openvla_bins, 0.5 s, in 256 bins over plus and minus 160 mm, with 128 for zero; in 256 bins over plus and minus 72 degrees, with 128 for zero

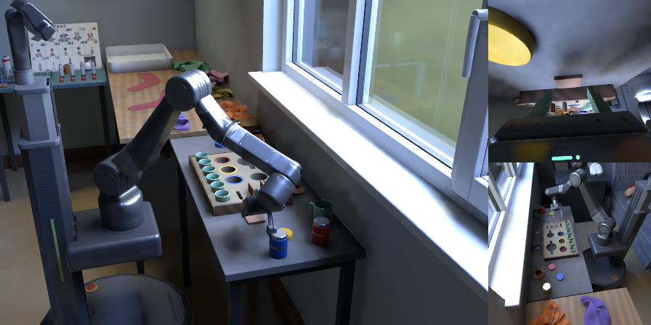R 37 150 1598, -20 32 93, -96 12 -25, 68. Base. Camera 1584, 0 -91 -42

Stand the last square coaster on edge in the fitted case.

128 142 135 128 128 128 104 128 128 128
